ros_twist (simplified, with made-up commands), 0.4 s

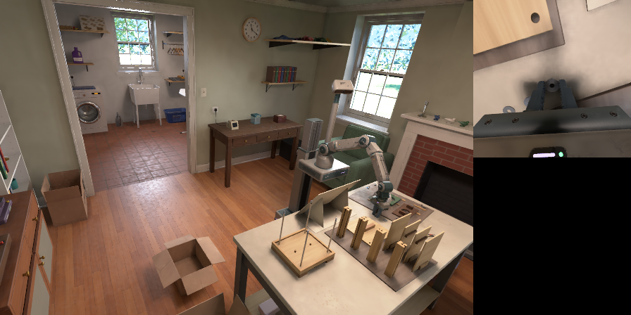R 662 -102 21, 0 -1 -100, -98 18 -1, 24. Base. Camera 1416 -1686 1062, -79 46 -42, 48 88 5

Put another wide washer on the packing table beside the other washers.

twist: {linear: {x: 0.002, y: -0.001, z: -0.016}, angular: {x: 0.00, y: 0.00, z: 0.00}}
gripper: {position: 0.018}
cmd_vel: {linear: {x: 0.000, y: 0.000}, angular: {z: 0.000}}
